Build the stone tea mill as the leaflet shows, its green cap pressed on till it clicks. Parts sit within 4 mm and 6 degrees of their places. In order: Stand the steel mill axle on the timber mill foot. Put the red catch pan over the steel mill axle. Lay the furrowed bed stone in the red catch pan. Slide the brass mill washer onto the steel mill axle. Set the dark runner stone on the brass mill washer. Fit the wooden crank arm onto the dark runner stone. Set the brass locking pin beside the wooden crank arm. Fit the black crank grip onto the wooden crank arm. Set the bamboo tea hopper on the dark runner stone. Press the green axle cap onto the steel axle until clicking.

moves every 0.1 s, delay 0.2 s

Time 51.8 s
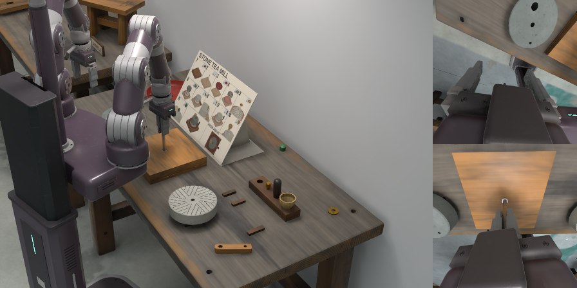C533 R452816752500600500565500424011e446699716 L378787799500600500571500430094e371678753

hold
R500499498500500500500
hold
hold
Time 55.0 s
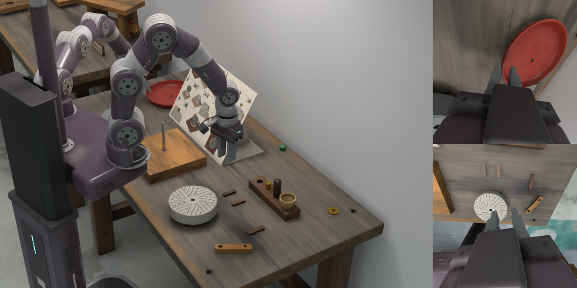C533 R507788673500600501571501430030e462679665 L427832858532593519579463548020e392731799

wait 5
L499504499
L500510500
L503517502
L506522503
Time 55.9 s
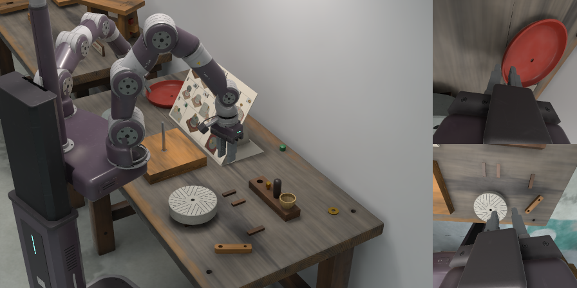C533 R507788673500600500571501430030e462679665 L427833858532593519580463548020e392732799

L506519503
L504511502
R499500499 L502504500
hold
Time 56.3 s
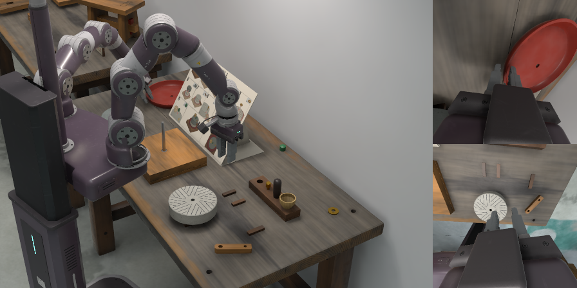C533 R507788673500600500571501430030e462679665 L429841860532593519580463548020e394740800

hold
hold
L499499500500500500480
hold
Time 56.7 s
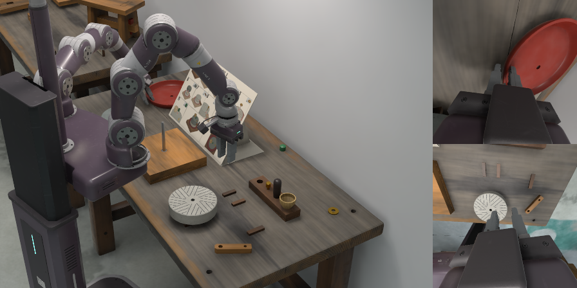C533 R507788673500600500571501430030e462679665 L430843860532593519580463548020e394742801

hold
L500499499
hold
hold
